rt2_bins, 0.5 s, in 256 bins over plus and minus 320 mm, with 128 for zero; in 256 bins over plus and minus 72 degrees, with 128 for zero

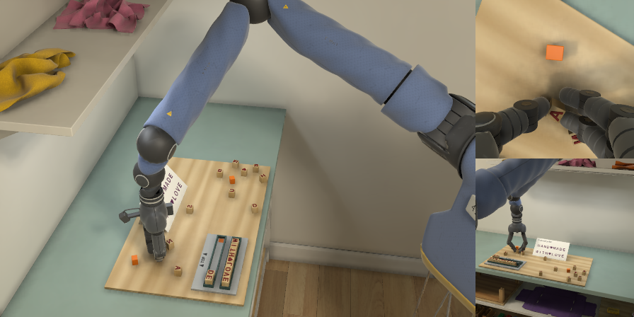R 715 -544 836, -2 -3 -100, -17 -99 3, 11, tips 0 -17 177, 15 14 178, -15 17 178. Base. Camera 1017 576 1920, -36 -74 -57, -90 43 1

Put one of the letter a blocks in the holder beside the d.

0 126 129 133 127 129 122 255 128 130 127 128 127 127 128 127 127 128 128 128
